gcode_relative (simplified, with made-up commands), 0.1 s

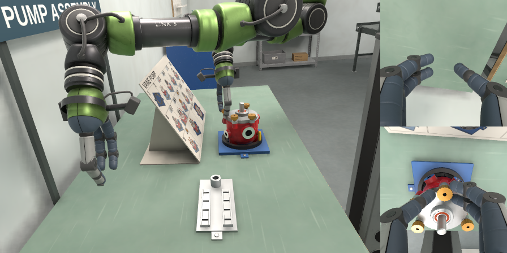R 409 98 978, 1 -1 -100, 30 -95 1, 22, tips 0 -21 145, 12 17 146, -12 19 146. L 560 586 1053, 0 0 -100, -27 96 0, 30, tips 0 24 145, 12 -23 147, -12 -23 146. Base. Camera 280 959 1319, 26 -87 -41, -97 -24 -9

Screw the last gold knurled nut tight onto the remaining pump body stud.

T1 G91 G1 X0.5 Y-0.4 Z-0.4 A0.1 B-0.1 C12.0 S16.0
T1 M100 (thumb) 0.0 1.6 0.0
